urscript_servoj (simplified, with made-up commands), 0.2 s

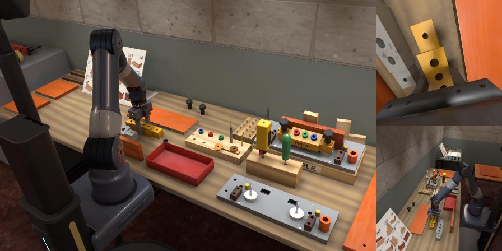R joints -28 41 95 0 44 117, 442 202 23, 1 0 -100, 100 1 1, 48. Torso joints 440. Base. Camera -489 -814 899, 65 53 -55, 58 -81 -9
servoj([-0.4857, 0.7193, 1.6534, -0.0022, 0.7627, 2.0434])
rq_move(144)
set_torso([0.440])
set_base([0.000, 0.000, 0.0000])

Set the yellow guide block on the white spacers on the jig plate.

servoj([-0.4833, 0.6874, 1.6508, -0.0028, 0.7982, 2.0326])
rq_move(167)
